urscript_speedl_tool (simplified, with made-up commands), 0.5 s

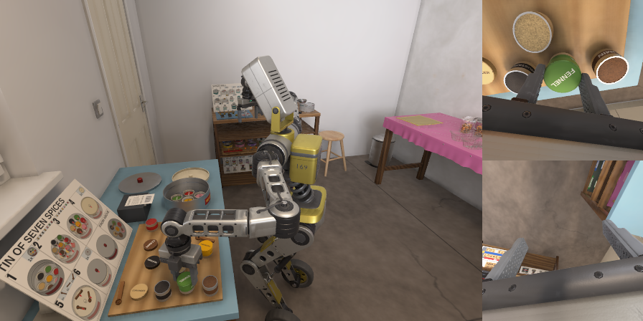R 27 430 1467, 0 100 0, -81 0 -59, 110. L -191 642 532, 0 100 -1, 96 -1 -28, 50. Base. Camera 1508, -2 43 90, 100 4 0

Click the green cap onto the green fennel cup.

right: speedl(in_tool([0.000, 0.000, 0.000, 0.00, 0.00, 0.00]), a=5)
right: rq_move(0)
left: speedl(in_tool([0.000, 0.000, 0.024, 0.00, 0.00, 0.00]), a=5)
left: rq_move(176)
set_base([0.000, 0.000, 0.000])
